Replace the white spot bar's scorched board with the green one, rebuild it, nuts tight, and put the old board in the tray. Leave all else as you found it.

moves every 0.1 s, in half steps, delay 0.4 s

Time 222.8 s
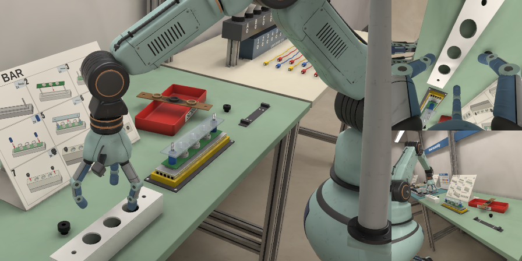C526 R462637446501600501414500550091t500446646i546527647m454527647e534532474

hold
hold
hold
R500514500
R500528500
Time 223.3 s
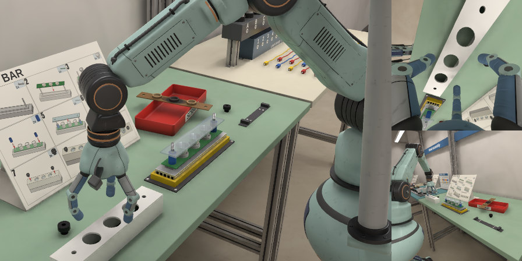C526 R462641444499600500414499551091t500446646i546527647m454527647e532535472

R500536500
R500536500
R501536498
R500532500
R500520500
hold
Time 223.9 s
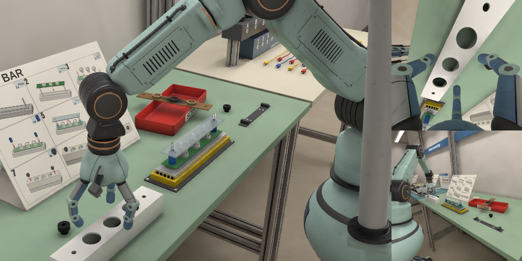C526 R462646444499600500414499551091t500446646i546527647m454527647e530537471

hold
Rt500506500i495497500m505497500
Rt500512500i490494500m510494500
Rt500512500i490494500m510494500
Rt500501500i499500500m500499500
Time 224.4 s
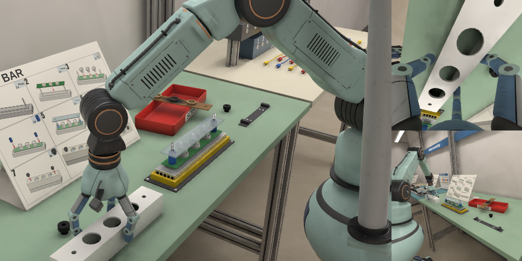C526 R462652444499600500414499551091t500446646i546527647m454527647e528540471

Rt500504499i496496499m504497499
Rt500509499i490492498m510492498
Rt500513498i486489497m515490497
Rt500513498m512491497
Rt500519497i487489497m512489497
Rt500520496i490488497m509489497
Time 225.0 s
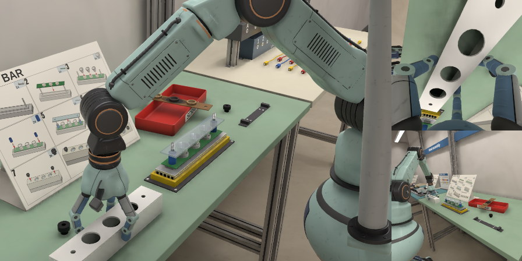C526 R462652444499600500414499551076t500453647i539524647m461524647e528540471

Rt500519497i491488497m508488498
R500498500t500518497i493487497m507487497
R500492500
R500478500i494486497m506486497
R500444500
R504412505i488490496m512490496
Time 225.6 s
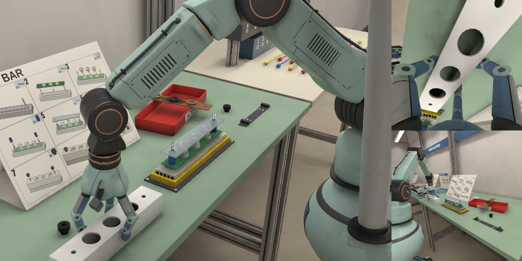C526 R462652444499600500414499551066t500453647i532522646m468522646e528540471

R512396527
R525398552
R539426580500500497500i492491498m509489497
R549452603
R555472615i494489498m506489498
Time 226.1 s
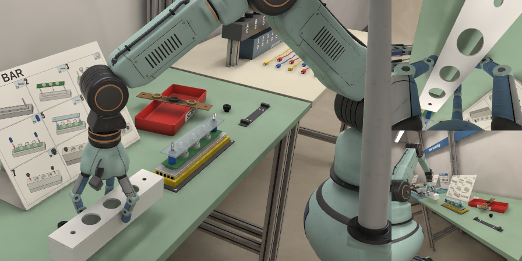C526 R462638445499600500414499550066t500453647i531521646m469521646e532535472

R557482617
R558486618
R556486618m506488497
R557486619
R557486617i495488497m506487497
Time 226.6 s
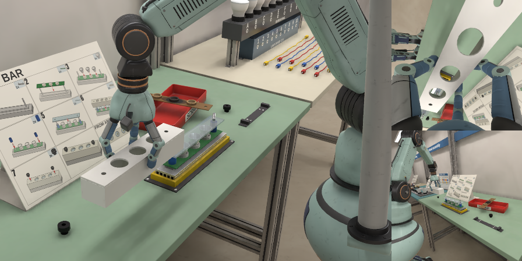C526 R474623469499600499414500550063t500453647i528521646m471522645e547520485

R557488617
R557488619
R557494617
R553506611i496488497m505487497
R541528584
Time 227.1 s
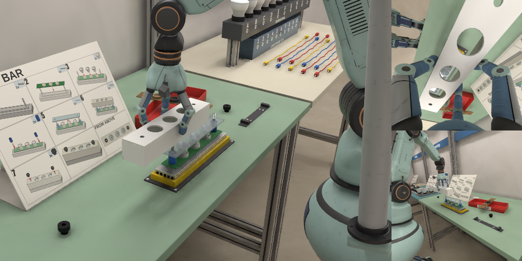C526 R489619501499600499414500550063t500453647i528521646m471521645e562513495

R526546555
R512548527504498498500
R503540510
R502530501i497487498m504487497
R500524500
